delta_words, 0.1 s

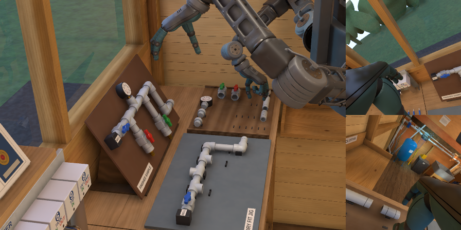R 296 997 1978, -1 100 -1, 91 0 -40, 28, tips 15 17 124, 15 76 126, 6 44 74, -10 41 66. L -16 554 1398, 0 100 0, 100 0 10, 96, tips 15 12 123, 21 -106 124, 4 -106 125, -13 -107 122. Base. Camera 1107, -2 47 88, 100 5 0

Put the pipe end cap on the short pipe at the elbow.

R right 19 away 53 cw 3 open 1t500500500i500500500m499500500r500500500 L right 0 B500500500
